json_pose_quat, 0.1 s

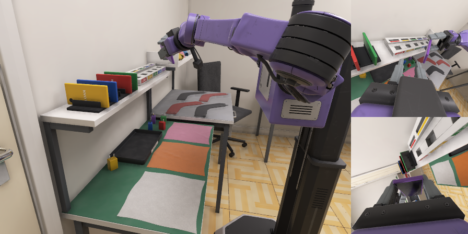R 557 -112 1191, 38 83 -40, -21 -35 -91, 64. L 499 82 1195, 59 -73 -35, -67 -68 28, 32. Base. Camera 310 873 1254, 18 -92 -35, -98 -19 2
{"right": {"position": [0.557, -0.112, 1.191], "rotation": [0.537, -0.814, 0.196, -0.102], "gripper": 0.064}, "left": {"position": [0.499, 0.082, 1.195], "rotation": [0.319, 0.788, -0.237, 0.471], "gripper": 0.032}, "base": [0.000, 0.000, 0.000]}

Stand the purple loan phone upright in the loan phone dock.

{"right": {"position": [0.571, -0.149, 1.196], "rotation": [0.468, -0.852, 0.173, -0.162], "gripper": 0.054}, "left": {"position": [0.520, 0.133, 1.177], "rotation": [0.240, 0.809, -0.183, 0.505]}}
